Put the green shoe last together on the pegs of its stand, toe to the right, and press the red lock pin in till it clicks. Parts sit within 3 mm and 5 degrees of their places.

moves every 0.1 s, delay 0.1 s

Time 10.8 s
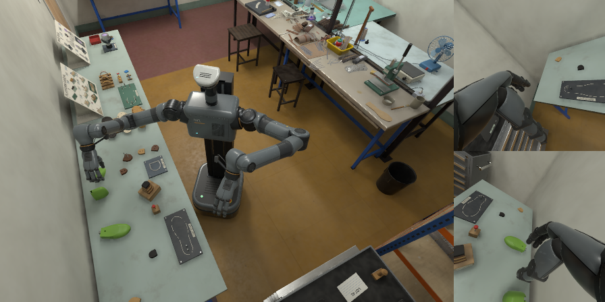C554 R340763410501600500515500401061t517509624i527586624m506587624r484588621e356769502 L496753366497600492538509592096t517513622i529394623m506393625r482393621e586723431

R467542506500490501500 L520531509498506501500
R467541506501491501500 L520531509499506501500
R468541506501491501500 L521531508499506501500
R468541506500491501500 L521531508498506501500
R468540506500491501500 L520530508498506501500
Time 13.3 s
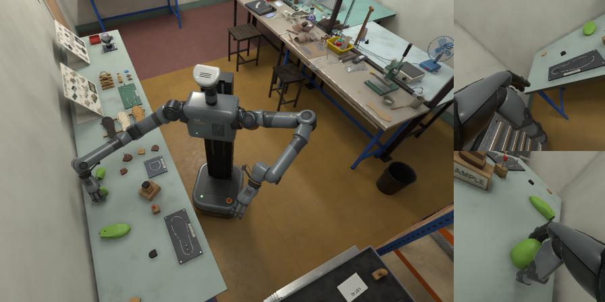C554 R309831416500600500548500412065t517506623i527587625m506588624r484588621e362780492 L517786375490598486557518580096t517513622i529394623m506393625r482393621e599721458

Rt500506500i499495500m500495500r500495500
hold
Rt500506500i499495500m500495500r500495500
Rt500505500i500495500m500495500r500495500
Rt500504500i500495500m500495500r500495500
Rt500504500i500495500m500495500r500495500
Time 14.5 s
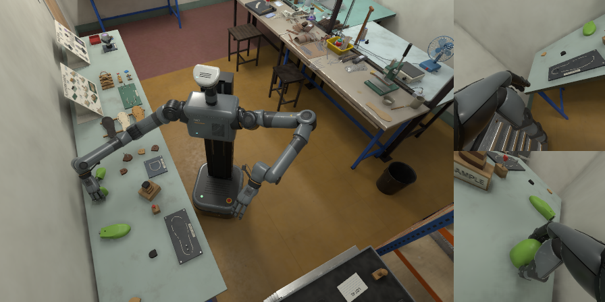C554 R309831416500600500548500412046t517516623i526578624m506579624r485577621e362780492 L517786375490598486557518580096t517513622i529394623m506393625r482393621e599721458

hold
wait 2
R500491500
R500481500
R500468500
R500457500
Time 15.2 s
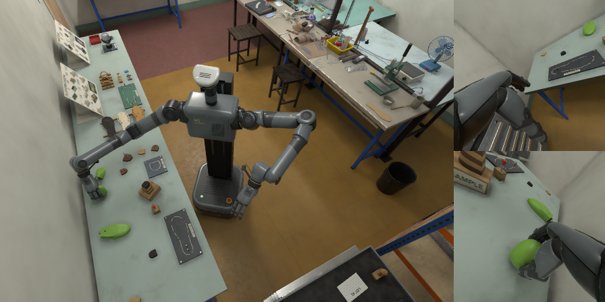C554 R309826416500600500548500412046t516516624i526578625m506578625r485577621e361779493 L517786375490598486557517580096t517513622i529394623m506393625r482393621e599721458

R502449498
R507450496500502500500
R519458489500507500500
R531469482500511499500
R540484477500513499500
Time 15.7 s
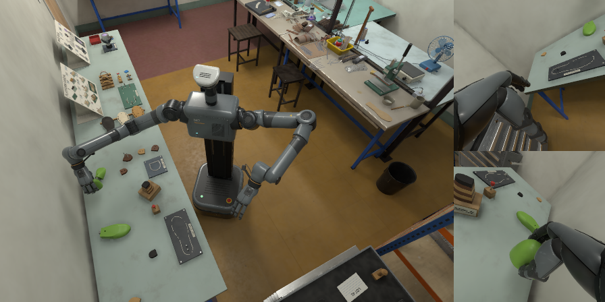C554 R315801413499600500541501409046t516516624i526578625m506578625r485577621e358775497 L517786375490598486557517580096t517513622i529394623m506393625r482393621e599721458

R545493474499515500500
R547498474499516500500
R546499474499515500500
R546499474499515500500t505538488e506509498
R546499474500515499500
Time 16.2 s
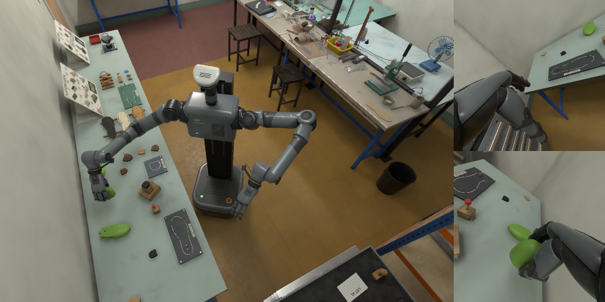C554 R339799398499600500514500401046t516516624i526578625m506578625r485577621e362782500 L517786375490598486557517580096t517513622i529394623m506393625r482393621e599721458

R546499475500515499500
R547499474499516500500
R547499474499516500500
R547499474499515500500
R546499475500515500500
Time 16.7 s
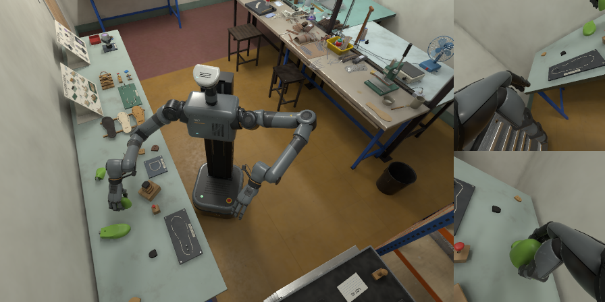C554 R364799384500600500484500401046t517516624i526578625m506578625r485577621e366787492 L517786375490598486557517580096t517513622i529394623m506393625r482393621e599721458

R546499475500515500500
R546498474499515500500
R547499474499515500500
R547499475500515500500
R546499475500515500500
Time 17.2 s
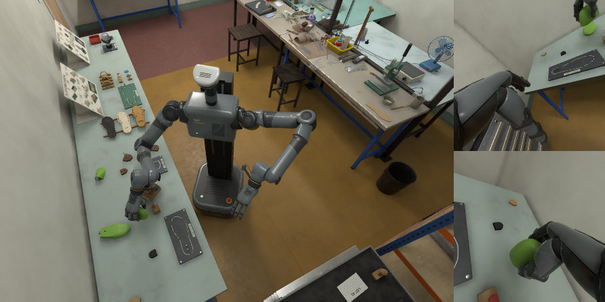C554 R390799370500600500456500410046t517516624i526578625m506578625r485577621e375790473 L517786375490598486557517580096t517513622i529394623m506393625r482393621e599721458

R546498474499515500500
R546499474499515500500
R546499475500515500500
R546499475500515500500
R546498475499516501500e541484465
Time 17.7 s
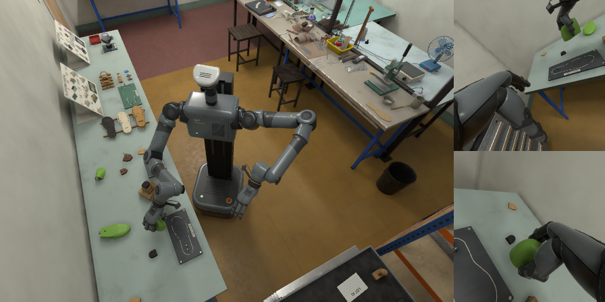C554 R415799355500600500431501428046t517516624i526578625m506578625r485577621e393788450 L517786375490598486557517580096t517513622i529394623m506393625r482393621e599721458

R546499475499516501500e543480468
R546500475499515500500e543474470
R544504476499514500500e542469473
R537515479499512500500
R530528483499510499500
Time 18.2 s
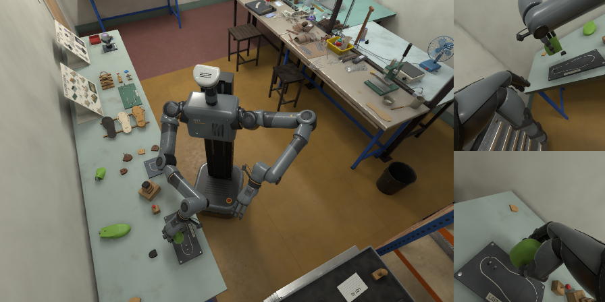C554 R440801341499600500413500451046t517516624i526578625m506578625r485577621e417775433 L517786375490598486557518580096t517513622i529394623m506393625r482393621e599721458

R517538491500506499500
R505540497
R499533500
R499522501
R500511501
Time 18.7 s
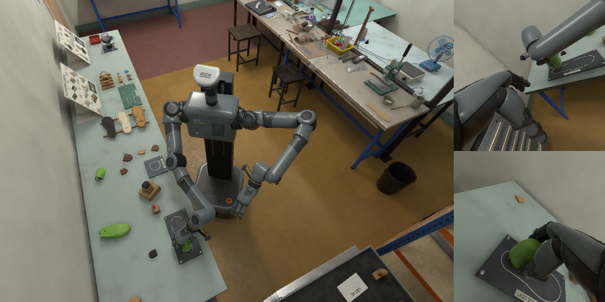C554 R446819338500600500409500458046t517516624i526578625m506578625r485577621e431773431 L517786375490598486557518580096t517513622i529394623m506393625r482393621e599721458

hold
hold
hold
hold
hold
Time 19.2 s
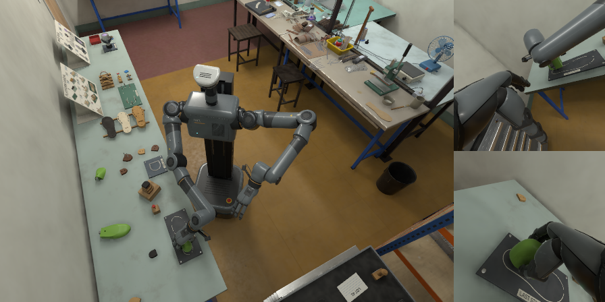C554 R446821338500600500409500458046t517516624i526578625m506578625r485577621e432774432 L517786375490598486557518580096t517513622i529394623m506393625r482393621e599721458

R500501499
R500503498499500499500
R500503498
R499502499499500499500t503538488
R500502499
